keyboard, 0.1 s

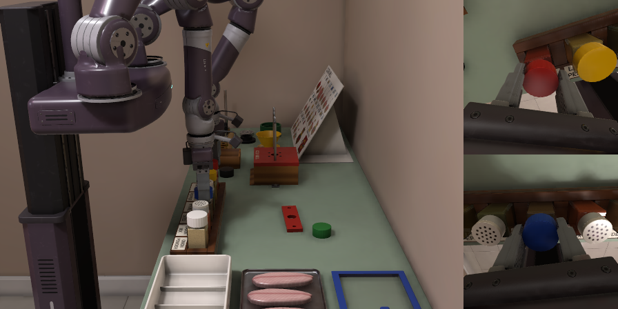R -88 541 1381, 0 100 0, 11 0 -99, 46. L -78 539 1597, 0 100 0, -50 0 -87, 46. Base. Camera 649, -1 31 95, 100 3 0

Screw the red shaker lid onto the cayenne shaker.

R> w1 e12 x3 L> e12 x3
